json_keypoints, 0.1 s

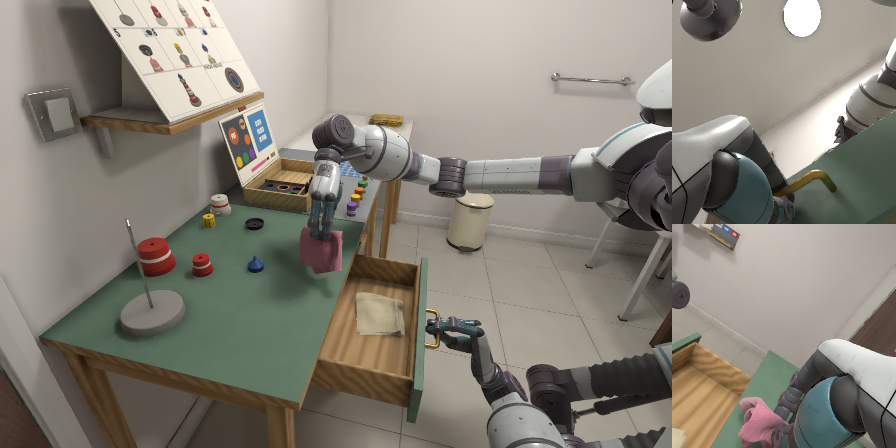R 797 -22 922, -2 21 -98, 0 98 21, 2, tips 21 48 153, 29 71 154, 6 70 154. L 507 10 719, 98 1 18, 18 -1 -98, 0, tips 20 -52 153, 26 -64 154, 6 -59 153. Base. Camera 611 691 1359, 19 -85 -49, -97 -24 3
{"right": {"points": [798.6, -48.0, 1039.5, 796.7, -33.2, 919.9, 796.6, -11.7, 924.6], "thumb": [20.9, 47.9, 153.2], "index": [29.2, 71.1, 154.2], "middle": [5.8, 69.5, 154.4]}, "left": {"points": [389.4, 8.4, 697.3, 509.3, 9.5, 708.8, 505.7, 9.6, 728.5], "thumb": [19.9, -51.5, 152.5], "index": [25.6, -64.3, 154.4], "middle": [5.8, -59.1, 152.7]}, "base": [0.0, 0.0, 0.000]}

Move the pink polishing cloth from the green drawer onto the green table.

{"right": {"points": [826.7, -73.6, 1018.9, 825.9, -54.8, 900.0, 825.7, -35.3, 904.7], "thumb": [22.8, 60.7, 149.0], "index": [29.5, 64.1, 152.1], "middle": [6.0, 65.8, 152.9]}, "left": {"points": [388.3, 9.0, 697.2, 508.1, 10.0, 708.7, 504.6, 10.1, 728.4], "thumb": [24.1, -77.0, 141.8], "index": [28.5, -46.1, 146.8], "middle": [6.3, -53.4, 149.3]}}
